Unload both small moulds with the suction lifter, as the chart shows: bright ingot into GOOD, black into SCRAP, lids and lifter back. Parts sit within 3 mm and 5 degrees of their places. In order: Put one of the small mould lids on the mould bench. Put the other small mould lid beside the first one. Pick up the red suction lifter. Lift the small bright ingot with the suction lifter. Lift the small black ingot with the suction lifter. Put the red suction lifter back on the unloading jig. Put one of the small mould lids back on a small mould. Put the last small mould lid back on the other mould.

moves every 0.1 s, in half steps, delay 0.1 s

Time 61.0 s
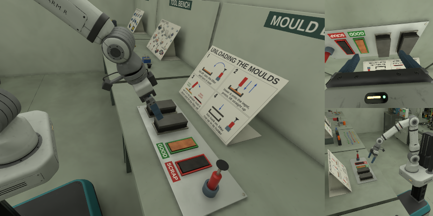C535 R502580365542589516465500594110e399480346

done
